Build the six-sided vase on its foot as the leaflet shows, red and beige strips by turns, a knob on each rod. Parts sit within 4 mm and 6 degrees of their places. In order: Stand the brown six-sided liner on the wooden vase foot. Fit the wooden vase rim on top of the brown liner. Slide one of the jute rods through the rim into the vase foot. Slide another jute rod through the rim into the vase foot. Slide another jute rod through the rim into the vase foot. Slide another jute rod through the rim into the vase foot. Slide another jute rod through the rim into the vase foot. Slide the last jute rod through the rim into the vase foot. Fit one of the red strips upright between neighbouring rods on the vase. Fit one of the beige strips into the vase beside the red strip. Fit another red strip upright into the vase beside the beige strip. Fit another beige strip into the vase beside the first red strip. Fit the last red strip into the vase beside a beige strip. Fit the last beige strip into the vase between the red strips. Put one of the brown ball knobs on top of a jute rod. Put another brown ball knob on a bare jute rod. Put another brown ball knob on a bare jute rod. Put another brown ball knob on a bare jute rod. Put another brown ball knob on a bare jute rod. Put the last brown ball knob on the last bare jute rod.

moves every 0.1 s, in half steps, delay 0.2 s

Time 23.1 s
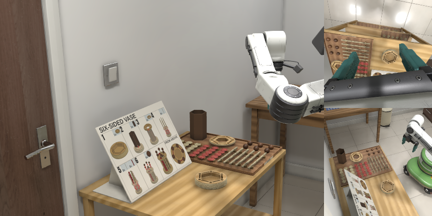C516 R593612641500600500474500403094e587589567

hold
R500496500
R500486500e500486500
R500470500e500472500
R502458501e500458500
R502450501e499452502
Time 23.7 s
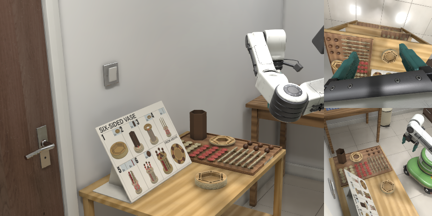C516 R593608641500600500474500403094e587586567

R500444500e499448502
R500448500e500452500
R500454500e500454500
R500458500e500456500
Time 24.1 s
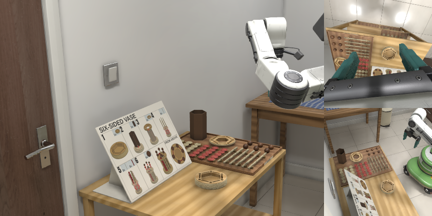C516 R593597641500600500474500403094e586575567

R500462500e500462500
R500462500e500464500
R500460500e500460500
R501464498e501464498
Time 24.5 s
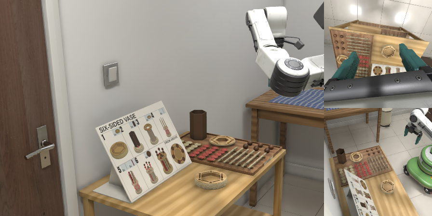C516 R593589641500600500474500403094e586566567

R501464498e501464498
R500462500e500464500
R502466501e500466500
R502480501e502474501
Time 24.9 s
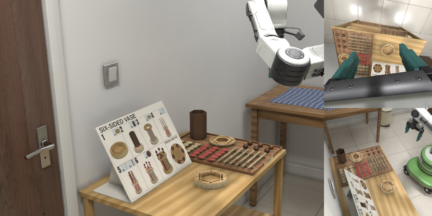C516 R593580641500600500474500403094e587558567

R500492500
hold
hold
hold
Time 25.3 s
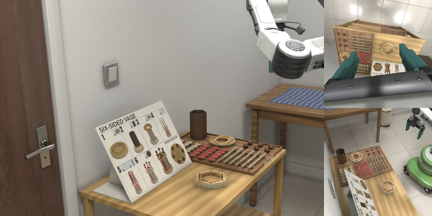C516 R593578641500600500474500403094e587555567

hold
B501499499
B503493497
B506485494
B510476490
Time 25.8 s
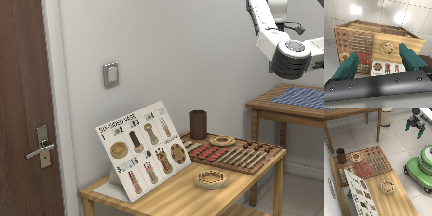C516 R593578642500600500474500404094e586555569

B514468486
B518460483
B521453480
B522448478
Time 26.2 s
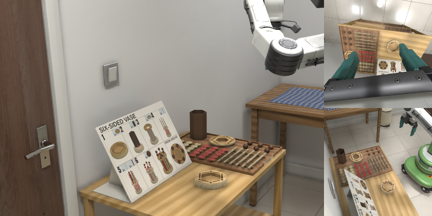C516 R593578660500600500470500405094e584555591

B524443476
B526439474
B526438473
B526438474
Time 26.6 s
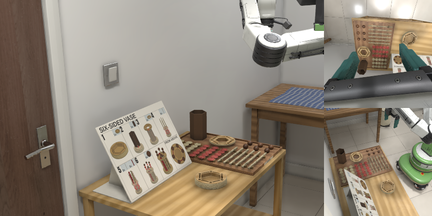C516 R595578697500600500464500407094e581555629

B526439474
B525441475
B523445477
B521451479
